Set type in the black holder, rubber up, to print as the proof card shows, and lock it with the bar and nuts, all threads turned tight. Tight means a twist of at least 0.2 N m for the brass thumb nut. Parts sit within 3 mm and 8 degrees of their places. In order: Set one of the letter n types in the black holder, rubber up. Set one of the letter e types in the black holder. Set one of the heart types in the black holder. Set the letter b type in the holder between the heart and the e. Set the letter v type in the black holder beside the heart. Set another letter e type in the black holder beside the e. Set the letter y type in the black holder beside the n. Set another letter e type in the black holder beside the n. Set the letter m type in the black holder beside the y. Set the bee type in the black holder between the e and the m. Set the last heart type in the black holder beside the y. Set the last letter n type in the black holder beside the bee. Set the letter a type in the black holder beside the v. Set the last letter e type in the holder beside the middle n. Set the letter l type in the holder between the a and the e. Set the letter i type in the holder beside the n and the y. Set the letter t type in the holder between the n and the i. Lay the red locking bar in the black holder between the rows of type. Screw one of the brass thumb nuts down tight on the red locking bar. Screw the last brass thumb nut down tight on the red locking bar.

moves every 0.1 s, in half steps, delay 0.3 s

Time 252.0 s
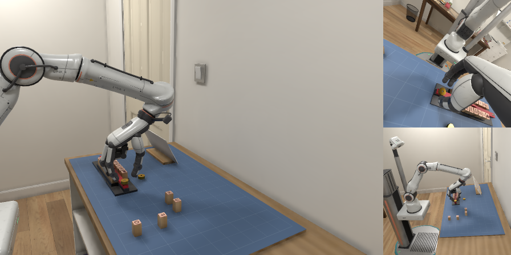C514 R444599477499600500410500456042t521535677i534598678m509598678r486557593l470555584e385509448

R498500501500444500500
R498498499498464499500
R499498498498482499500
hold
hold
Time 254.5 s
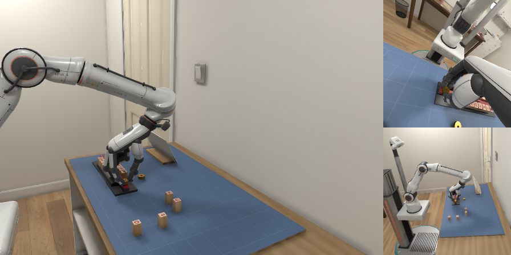C514 R445603476500600499405500470013t511550675i534579677m509588678r486558582l469558574e387510446

R495498503t499500500i500500499m501500500r500499501
R495496503t499499500i500501500m500501500
R495492503t499499500i500502500m500502500
R497480503t500499500i500501500m500502500
R498470501t501495500i500507500m500505500r500499502l501499501
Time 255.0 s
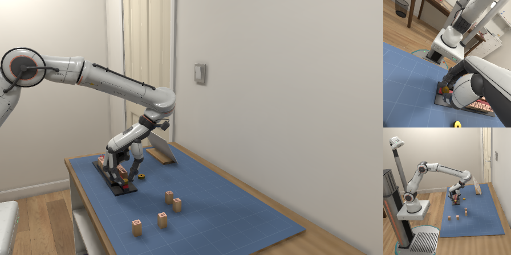C514 R445603477500600500404500470015t512548675i535580677m509589679r486559581l469559574e387510446

R499478498t505489500i499514500m500510499r500500505l500499502
Rt507489501i499514501m500508500r500499505l501497505
Rt507492501m500504500l501497505
Rt505497501r499501505l502497505
R498496499502498499500t503498501i500502500r499501505l501498504
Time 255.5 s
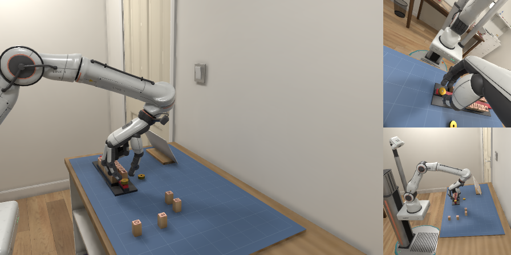C514 R444598477500600500404500471028t513543675i535589677m509595678r486558583l469558575e385509446

R498488501502488499500r500501505l500500503
R501482504500472500500t501499500r500500503l500500502
R502486508498450501500r500499502l500501502
R504496514500428500500r500499502
R504500515500412500500
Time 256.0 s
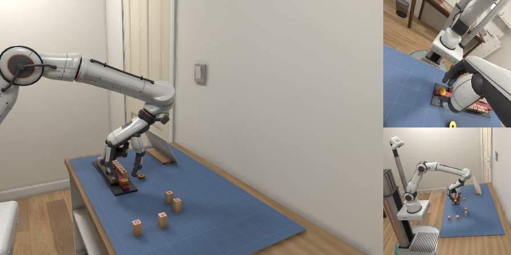C514 R444598477500600501405501467043t521534677i534598678m509599678r486558591l470554582e385509446

R505498517498404499500
R505498517498400499500
R505498517499400498500
R507498517499402498500
R505496517499400498500
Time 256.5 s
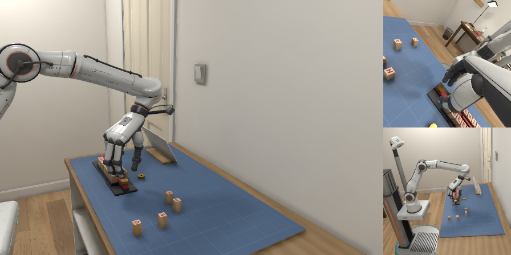C514 R445596481500600501448501414044t521534677i534599678m509599678r486557594l469555584e378507451

R505496517499400498500
R504496515501400498500
R505498517501400498500
R503498518501402498500
R503498518502400499500
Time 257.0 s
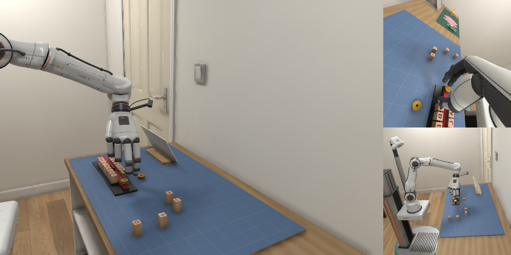C514 R447596486499600500540500408044t521534677i534599678m509599678r486557594l470555584e362499445

R502498516504402499500
R503496512503414497500
R503496510503426497500
R503496510504438499500
R504496507504452499500
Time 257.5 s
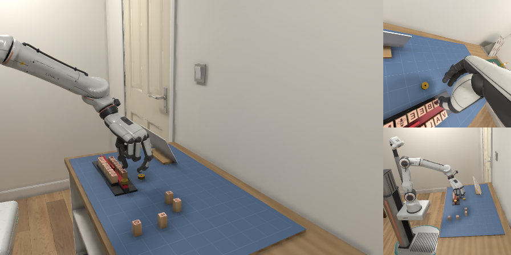C514 R449597491498600499598501479044t521534677i534599678m509599678r486557594l470555584e346494428

R503498505504460499500
R503498503504464499500
R503498503504466499500
R503498503504468499500
R503498503502468501500
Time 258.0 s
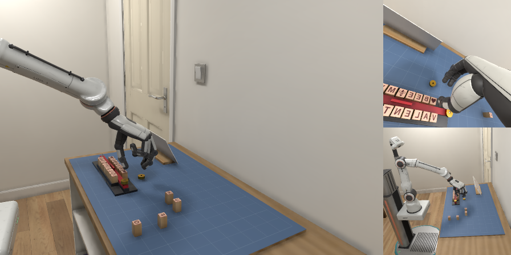C514 R450596494500600499594501535044t521534677i534599678m509599678r486557594l470555584e342493424

R503498503502468501500
R502498506502466501500
R502498506502464499500
R503500505502460499500
R504500507502456501500
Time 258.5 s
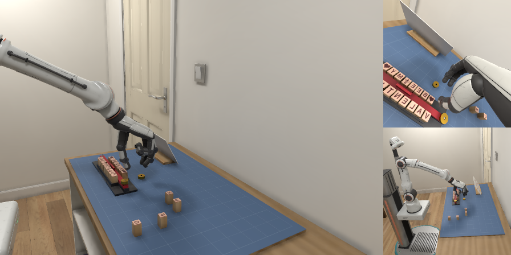C514 R450596495500600499578500563044t521534677i534599678m509599678r486557594l470555584e344493425

R505498509502450501500
R505498509502442501500
R505500509501434502500
R505500511501426502500
R506498513501420504500
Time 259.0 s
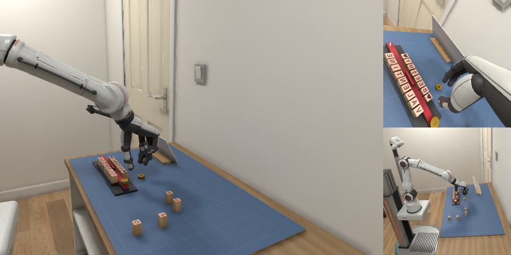C514 R451596498501600500546500589044t521534677i534599678m509599678r486557594l470555584e352494428

R506500515501414504500
R506502513501416504500
R505506511501424504500
R505516509499446502500
R502526506499466502500
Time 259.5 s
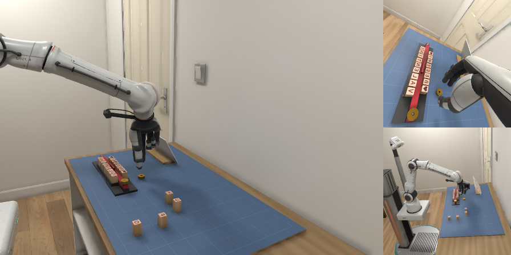C514 R453596501502600500475500597044t521534677i534599678m509599678r486557594l470555584e373501435

R498518501499484502500
hold
hold
hold
hold
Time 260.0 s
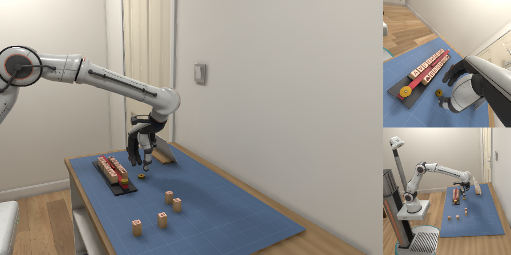C514 R454600504501600501435500576044t521534677i534599678m509599678r486557594l470555584e387509442

R500512500
R499524498
R498532499
R499532498t500503500i500497500m500496500
R498532499t500508500i500491500m500491500
R498528499t500512500i500488500m500487500
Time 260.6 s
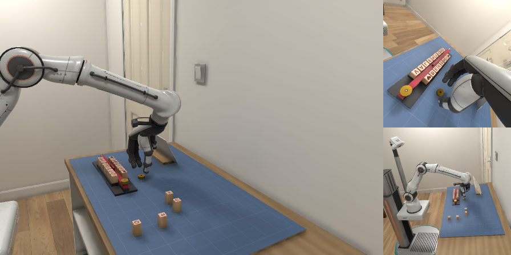C514 R454603504500600500435500576044t521534677i534599678m509599678r486557594l470555584e388510443

R498514499t500511500i500487500m500487500
Rt500511500i500492500m500494500
R499498498t500502500i500494500m500500499
Rt500503499i499499499m500497498
Rt501506497i499496498m500493497r500500497l501501498
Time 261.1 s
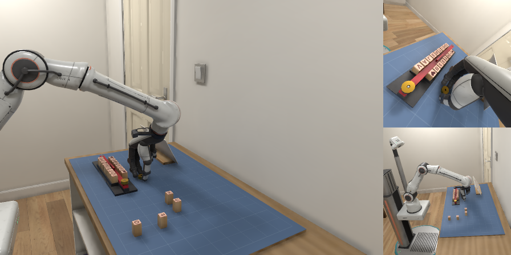C514 R454611504500600500435500576022t521544677i534587678m509587679r486557594l470555584e390511444

Rt501511497i498495498m500492498r500500496l501501496
Rt501509498i499496499m500495499r500500496
Rr500500496l501501496
Rt501509498m499495498r500500496l501501497
Rt501509497r500500496l501501497
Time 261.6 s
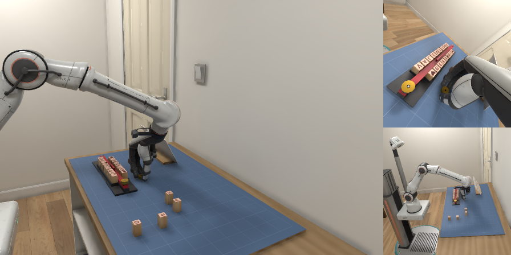C514 R454611504500600500435500576018t522545677i534584678m509585678r486557592l470556582e390511444

R498490499r500501496l500501497
R498472499t500510497r500501496l500501497
R486454510500494500500r500501496l500501497
R465442526500486500500i499495498m500494497r499501496l500501497
R441446543500476500500
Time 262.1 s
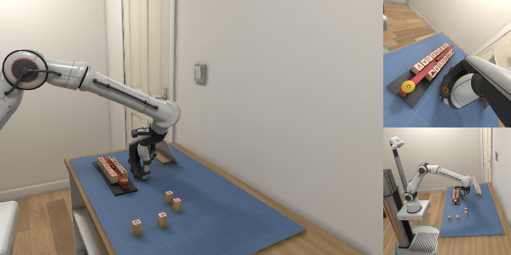C514 R453610504500600500435500576018t522545676i534584678m508585678r486557586l470557577e390511443

R422462556500466500500t501511497m500493497r499502498l500501498
R410480565499462502500t501512497
R404490569499460502500r500502499
R406496566501460502500r500502499
R406500566501460502500
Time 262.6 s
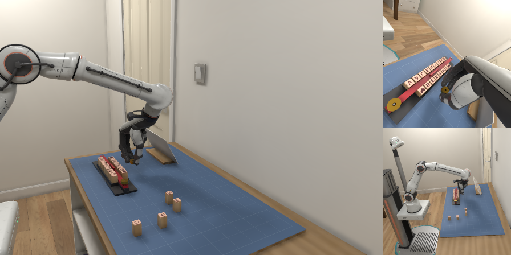C514 R442598512501600501423500564018t521545676i534584678m508585678r486559581l469559573e383508446

R410500565501462502500
R417498561501466502500
R430500548501472502500
R451506532501480502500
R475508515502490501500
